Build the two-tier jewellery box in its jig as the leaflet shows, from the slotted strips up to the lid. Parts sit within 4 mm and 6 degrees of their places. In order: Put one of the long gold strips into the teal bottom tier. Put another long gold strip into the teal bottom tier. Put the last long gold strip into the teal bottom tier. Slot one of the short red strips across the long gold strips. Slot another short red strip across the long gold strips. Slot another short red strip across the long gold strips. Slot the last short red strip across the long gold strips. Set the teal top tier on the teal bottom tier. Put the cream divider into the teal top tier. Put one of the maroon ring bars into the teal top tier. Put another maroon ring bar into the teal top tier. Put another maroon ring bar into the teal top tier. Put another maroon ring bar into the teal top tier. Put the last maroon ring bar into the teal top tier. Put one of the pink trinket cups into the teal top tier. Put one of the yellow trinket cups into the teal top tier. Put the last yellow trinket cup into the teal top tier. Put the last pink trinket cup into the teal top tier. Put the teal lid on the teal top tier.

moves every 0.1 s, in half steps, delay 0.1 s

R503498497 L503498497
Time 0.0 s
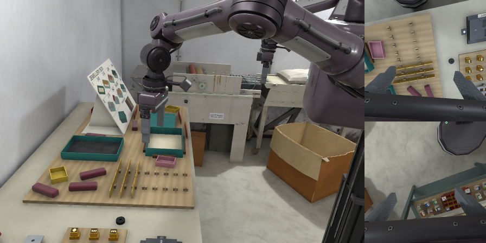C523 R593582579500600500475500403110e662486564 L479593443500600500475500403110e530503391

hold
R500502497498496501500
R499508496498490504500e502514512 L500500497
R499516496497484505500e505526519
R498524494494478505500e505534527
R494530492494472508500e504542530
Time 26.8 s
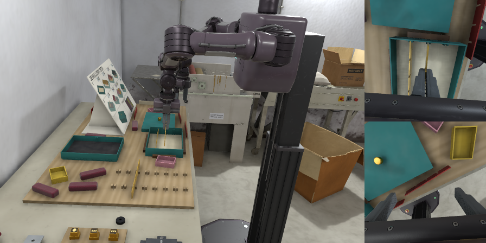C523 R499625608500600500537500593110e542533663 L484634544499600501600501503002e496532477

L502500496500502497500
L503502495
L505504496
L503504497
L502506499
L502510499
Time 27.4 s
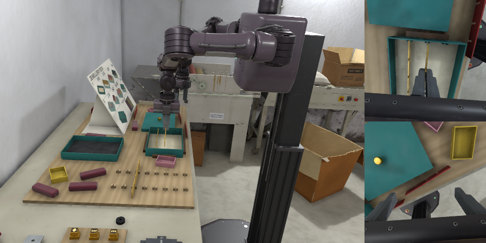C523 R499625608500600500537500593110e542533663 L484635543501600501600499502002e496533477

L502510499
L503510497
L503510497
L503512497
L502512499
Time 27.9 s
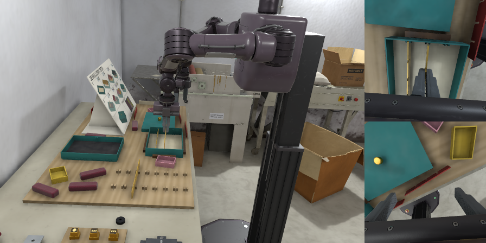C523 R500625608500600500537500593110e542533663 L484637543501600500600499502002e496534478

L502512499
L503512497
L503512497
L502512499
L502510499
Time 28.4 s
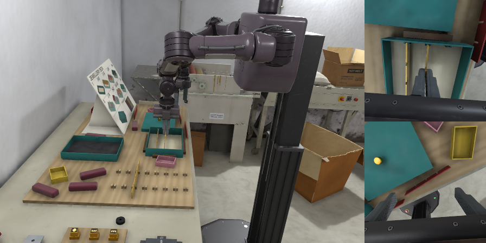C523 R499625608500600500537500593110e542533663 L484641543501600500600499502002e496536479

L502510499
L502512499
L502498499500500500500
hold
hold
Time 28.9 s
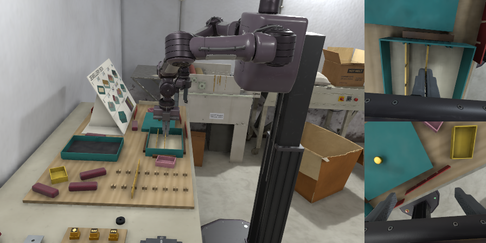C523 R500625608500600500537500593110e542533663 L484642543501600500600499502002e496537480

hold
L503498497501500502500
hold
L502496499
L502482499
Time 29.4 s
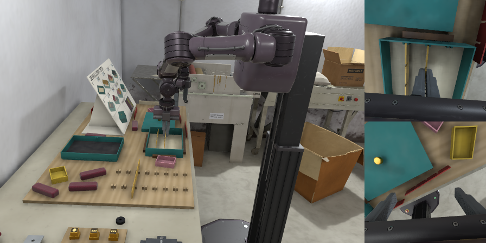C523 R500625608500600500537500593110e542533663 L484642543500600500600500502002e496537479

L502466499
L503462497
L503466497
L502478499502498499500
L502492499503498500500
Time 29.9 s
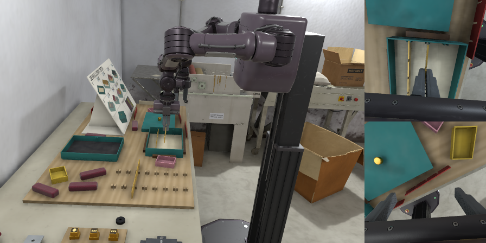C523 R499625608500600500537500593110e542533663 L484635543500600500600500502002e496533477

hold
L503500497
hold
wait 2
L503500497498502501500
L505502496
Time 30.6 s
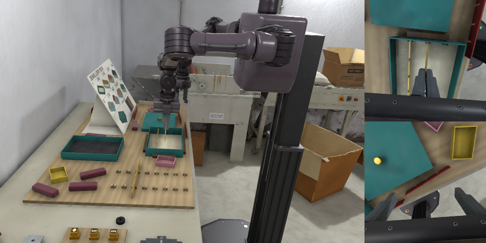C523 R499625608500600500537500593110e542533663 L484634543500600501600500503002e496533476

L503502497
L503504497
L502508499
L502510499
L502510499
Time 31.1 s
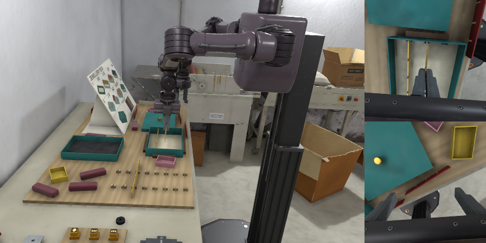C523 R499625608500600500537500593110e542533663 L484635543500600501600500502002e496533477

L502508499
L502508496
L502510496
L503510497
L504510499
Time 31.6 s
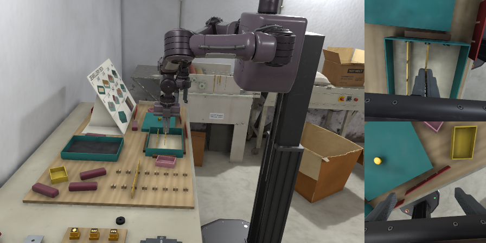C523 R499625608500600500537500593110e542533663 L484638543500600501600500502002e496535478

L502510499
L502510499
L502510499
L502510499
L502510499
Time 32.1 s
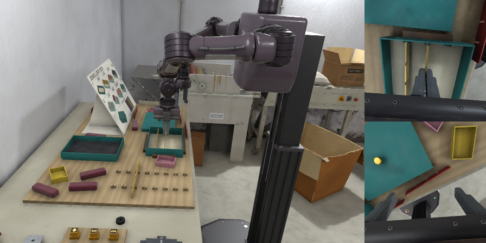C523 R499625608500600500537500593110e542533663 L484642543500600501600500502002e496537478

L504510499500500500500
L503498497
hold
hold
hold
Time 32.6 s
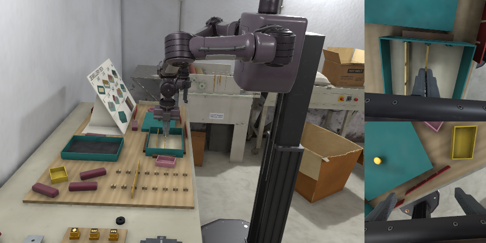C523 R499625608500600500537500593110e542533663 L484642543500600500600500502002e496537479

hold
hold
L502482499
L502466499
L502460499
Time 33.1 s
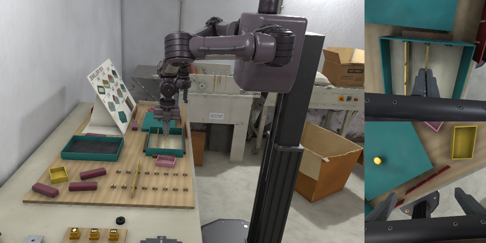C523 R499625608500600500537500593110e542533663 L484641543500600500600500502002e496537479

L503464497
L503478497
L502492499
L502498499502500499500
hold
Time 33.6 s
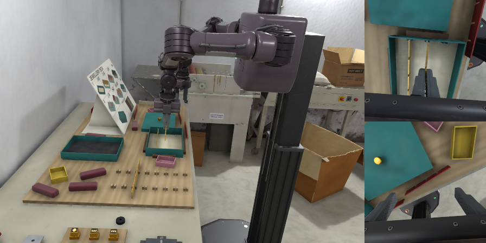C523 R500625608500600500537500593110e542533663 L484634543500600500600500502002e496533477

hold
hold
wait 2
L503502500
L503504500500500503500
L502504499
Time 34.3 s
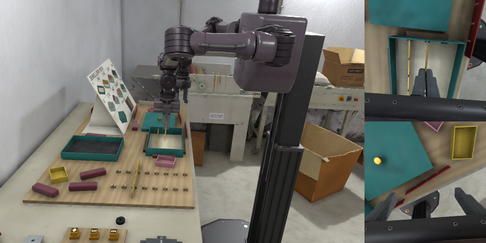C523 R499625608500600500537500593110e542533663 L484634543500600501600500502002e496533477

L502504499
L502506499
L502508499
L502510499
L503510497
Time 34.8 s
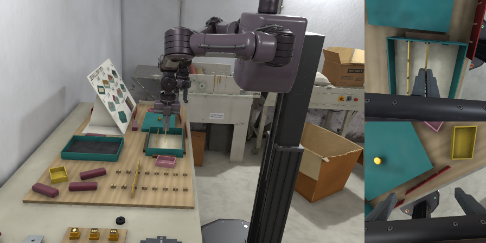C523 R499625608500600500537500593110e542533663 L484636544499600500600501502002e496534478

L503508497
L503508497
L503510497
L502510499
L502510499
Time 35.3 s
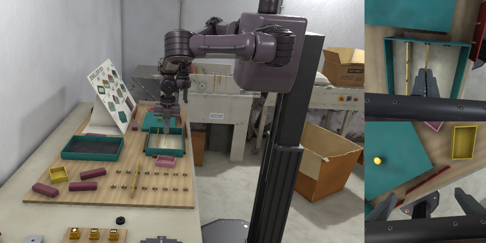C523 R499625608500600500537500593110e542533663 L484639543499600500600501502002e496536478

L502510499
L502510499
L503510497
L503510497
L502510499
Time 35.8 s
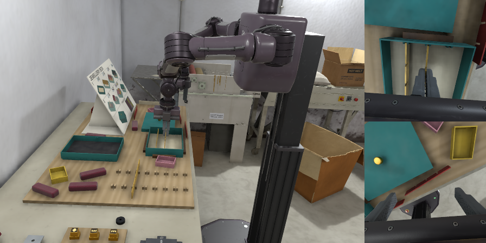C523 R499625608500600500537500593110e542533663 L484642543499600500600501502002e496537479

L502498499
hold
hold
hold
hold
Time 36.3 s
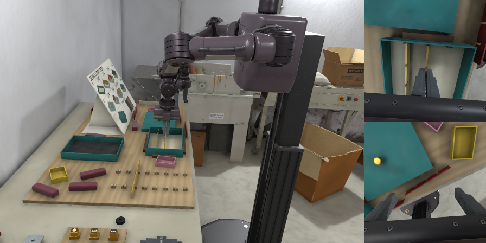C523 R499625608500600500537500593110e542533663 L484642544499600500600501502002e496538479

hold
L503482497
L503466497
L502460499
L503464497
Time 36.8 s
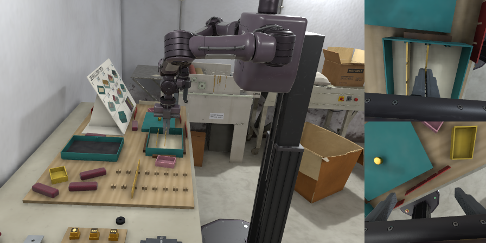C523 R499625608500600500537500593110e542533663 L484638544499600501600501502002e496535478

L503478497
L502492496499500498500
hold
hold
hold
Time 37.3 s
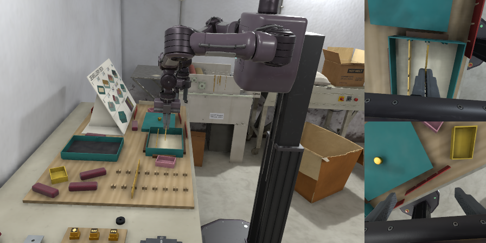C523 R499625608500600500537500593110e542533663 L484634543500600500600500502002e496533477

L503476500508500501500
L501460502516500500500
L502488499520500499500
L503522500523500499500
L503526500516500500500
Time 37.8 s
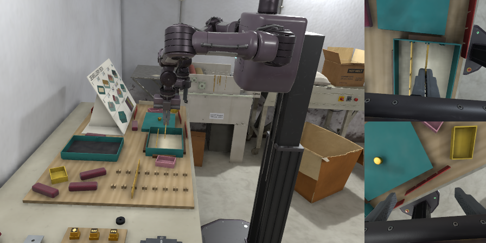C523 R500625608500600500537500593110e542533663 L484630544500600510600500502002e496532470

L502516499
hold
hold
hold
hold
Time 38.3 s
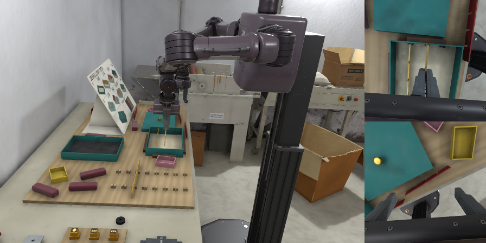C523 R499625608500600500537500593110e542533663 L484634544500599516600500502002e497535466

hold
hold
hold
L500500497
hold
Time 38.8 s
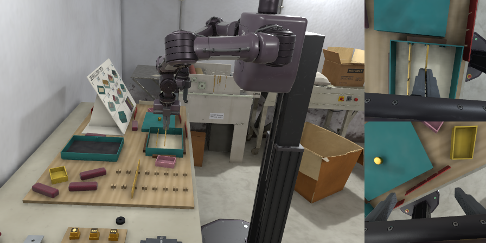C523 R499625608500600500537500593110e542533663 L484634544500599516600500502002e497535466

L503498497
L503498497
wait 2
L503500500
L503502500503500500500
L503504500
L503506497
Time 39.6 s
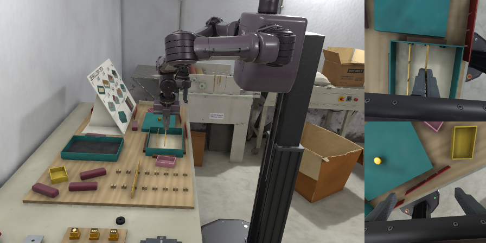C523 R499625608500600500537500593110e542533663 L484634544500599517600500502002e497535466

L502508499
L502508499
L503510497
L503510497
L503510497
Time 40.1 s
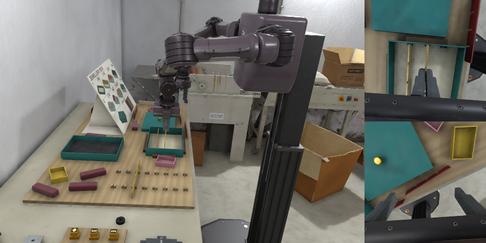C523 R499625608500600500537500593110e542533663 L484636544500598518600500502002e497537466

L503510497
L502510499
L502510499
L502510499
L502508499
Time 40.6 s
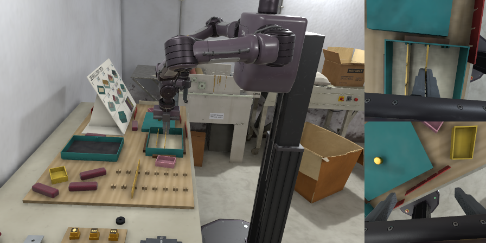C523 R499625608500600500537500593110e542533663 L484640544500598518600499502002e497539466

L502508499
L503510497
L503510497
L503508497
L502506499
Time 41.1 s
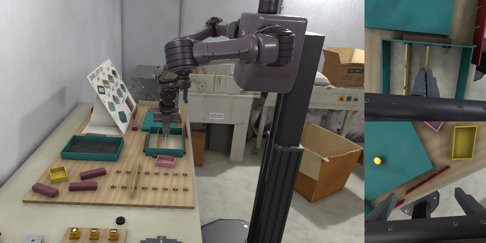C523 R499625608500600500537500593110e542533663 L484643544500598517600500502002e497541467

L502504499
hold
hold
L502498499500500500510
L502498499500500500508
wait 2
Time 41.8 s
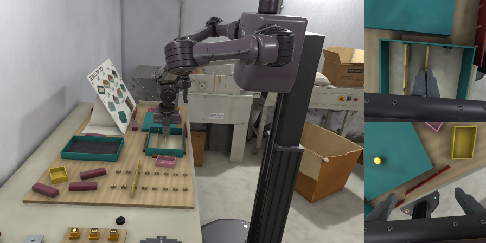C523 R499625608500600500537500593110e542533663 L484644544500598517600499502002e497541467

hold
hold
hold
L503482497
L502458496
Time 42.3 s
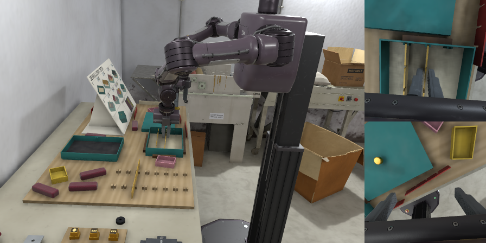C523 R499625608500600500537500593110e542533663 L484644544500598517600499502009e497541467

L499432486
L493414470500500500503
L484424440
L476446411
L469468393
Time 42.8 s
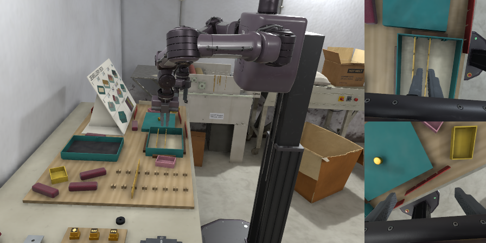C523 R500625608500600500537500593110e542533663 L482627537500598517600500502009e499531458

L468486386497500500500
L468500386493500501500
L468506386490500500500e527484460
L468512386487500500500
L468518386484498500500
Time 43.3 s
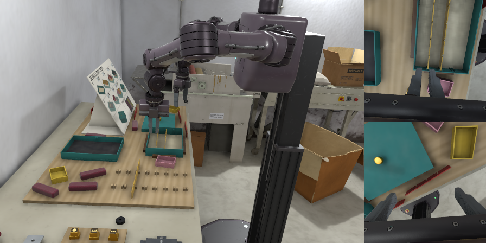C523 R499625608500600500537500593110e542533663 L473623507500599513600500502012e508525439

L471524389486498499500
L470528395487500500500
L477530415490500500500
L486530442
L493522470
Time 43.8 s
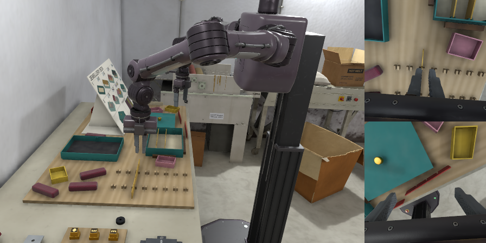C523 R499625608500600500537500593110e542533663 L464630478500600502600500503012e513526433

L500514490498500501500
L502506499
hold
hold
hold
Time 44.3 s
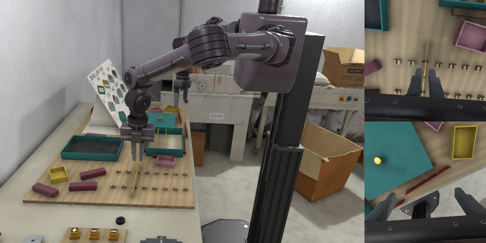C523 R499625608500600500537500593110e542533663 L463634474500600501600500503012e513528432

hold
hold
L503498503
hold
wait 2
L502528499
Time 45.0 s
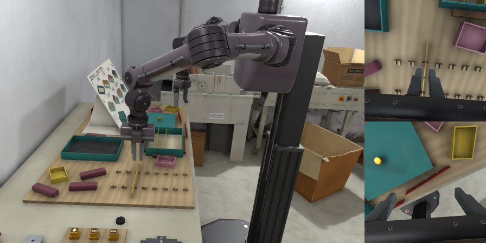C523 R499625608500600500537500593110e542533663 L463634475500600501600500503012e513528432

L502552499499502498500
L503548497
L502532499498500501487
L503518500
hold
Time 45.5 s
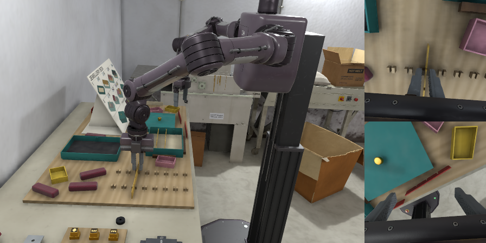C523 R499625608500600500537500593110e542533663 L463644474501600500600499502012e511533435

hold
hold
hold
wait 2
L503476500
L506452508
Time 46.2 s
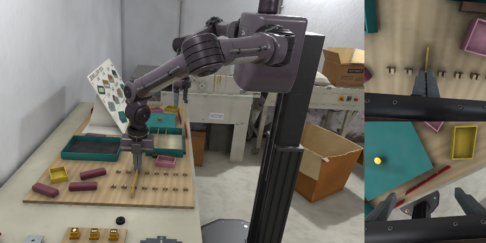C523 R499625608500600500537500593110e542533663 L463645475500600499600500502002e511533435

L519442536
L532444567e490472513
L540454586e479476531
L543464599
L546472602
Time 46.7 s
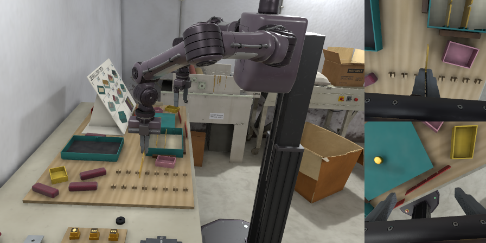C523 R500625608500600500537500593110e542533663 L468632485500600500600500502002e510526437

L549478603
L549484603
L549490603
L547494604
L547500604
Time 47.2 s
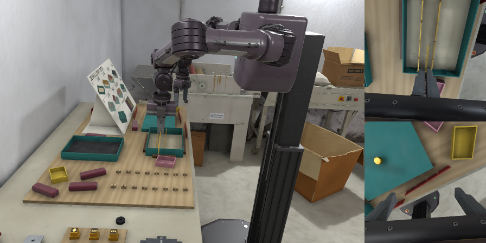C523 R499625608500600500537500593110e542532663 L482626517500600499600500502002e501527453

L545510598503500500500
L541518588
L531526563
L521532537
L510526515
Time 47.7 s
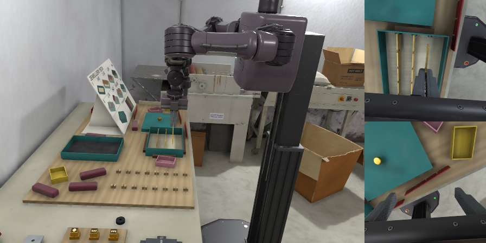C523 R499625608500600500537500593110e542532663 L492630542500600500600500502002e496532474

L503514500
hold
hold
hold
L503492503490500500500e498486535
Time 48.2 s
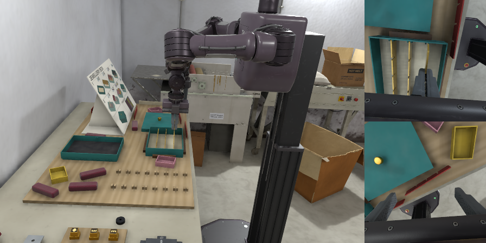C523 R499625608500600500537500593110e542532663 L493634544500600500600500502002e496535477

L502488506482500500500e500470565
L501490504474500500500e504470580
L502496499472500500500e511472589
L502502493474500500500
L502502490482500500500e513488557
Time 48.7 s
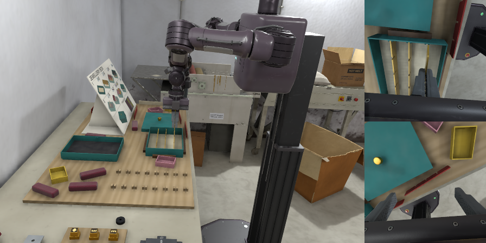C523 R500625608500600500537500593110e542533663 L494632545501598482600500502002e497529493

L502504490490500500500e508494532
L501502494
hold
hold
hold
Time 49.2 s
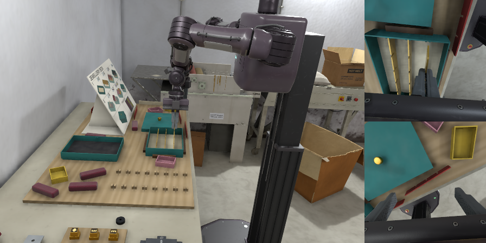C523 R499625608500600500537500593110e541533663 L493633544500596474600500502002e498527500

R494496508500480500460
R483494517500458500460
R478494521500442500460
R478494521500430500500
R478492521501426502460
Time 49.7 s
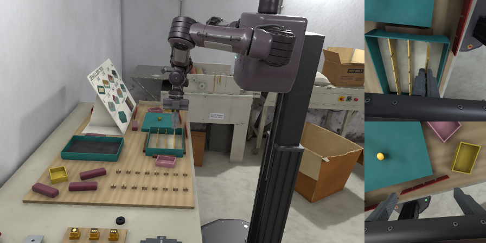C523 R496625611501600500510500600099e542532663 L493633544500596474600500502002e498527500

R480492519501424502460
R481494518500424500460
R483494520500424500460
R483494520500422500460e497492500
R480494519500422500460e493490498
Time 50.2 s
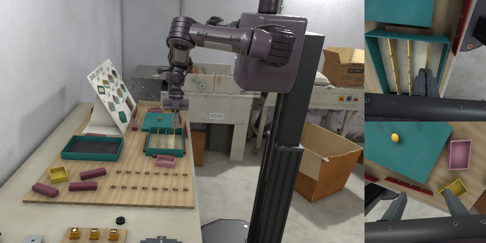C523 R490623617500600500441500581063e542532663 L493633544500596474600500502002e498527500

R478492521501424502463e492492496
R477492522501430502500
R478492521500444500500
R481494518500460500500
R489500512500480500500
